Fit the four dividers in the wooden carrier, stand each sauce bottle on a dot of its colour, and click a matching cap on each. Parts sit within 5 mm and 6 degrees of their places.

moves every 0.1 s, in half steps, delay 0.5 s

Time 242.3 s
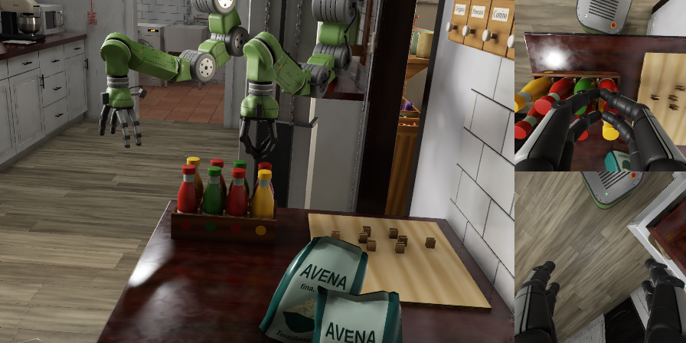C519 R400610622500600500569500428126t518426647i518574647m482574647r482426647e450563679 L502599567500600500600500496000t519506647i518494648m482496646r482510646e537562631

L511556510i500506497
L510556508t500496498
L509548506
L504520500r500498502
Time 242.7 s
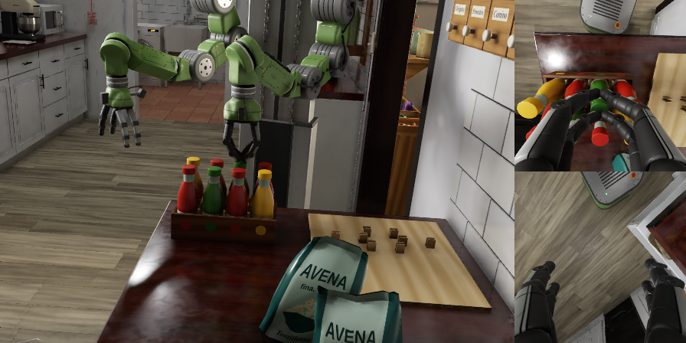C519 R399610622500600500569500428126t518426647i518574647m482574647r482426647e449563679 L491602567501600500600499496000t519506647i518494647m482496645r482509645e532563629

L501490497t500497498
L494478501
L480474506i500505498
L453480508
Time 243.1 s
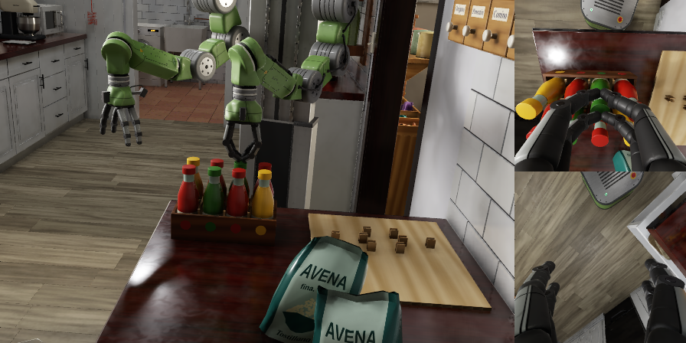C519 R400609623500600499569500428126t518426647i518574647m482574647r482426647e449563679 L491603568499600495600501496000t519506647i518494647m482495643r482509643e533566629

L433488506
L440502502
L461514498
L485524498
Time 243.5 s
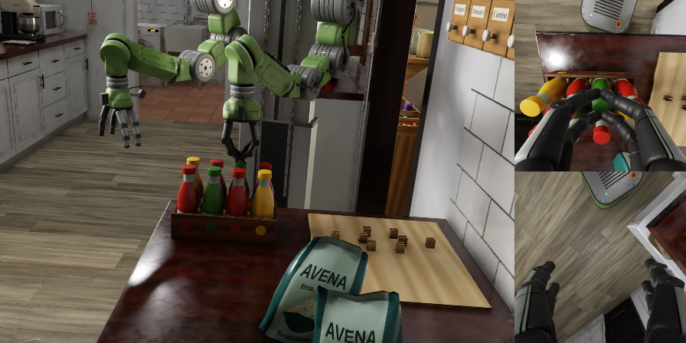C519 R399610621500600500569500428126t518426647i518574647m482574647r482426647e449563679 L490601567500600500600500496000t519506646i518494647m482495645r482509645e532563629

L501532502t500497499i500504498
L509542506
L512556511
L510556508
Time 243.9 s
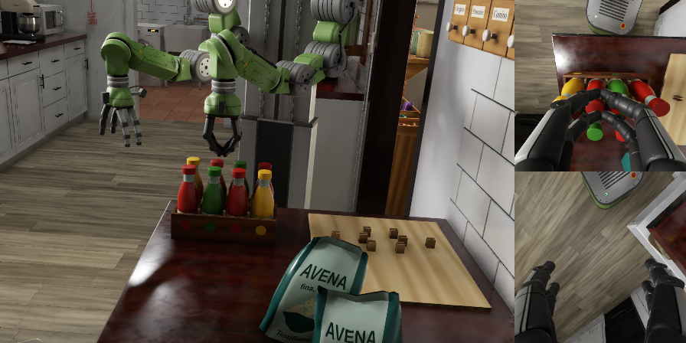C519 R399610622500600500569500428126t518426647i518574647m482574647r482426647e450563679 L478600568501600500600499496000t519506646i518494647m482495645r482509646e525561625

L509554506
hold
Lt500498498
hold
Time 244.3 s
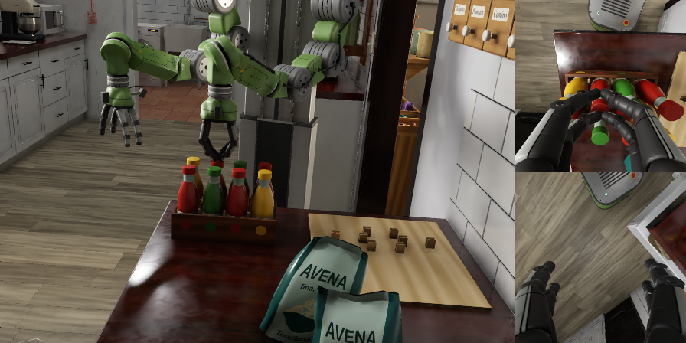C519 R400609623500600500569500428126t518426647i518574647m482574647r482426647e450563679 L476603568499600497600501496000t519506646i518494647m482495644r482509644e524563625

hold
L508520502
L503490501
L493478500
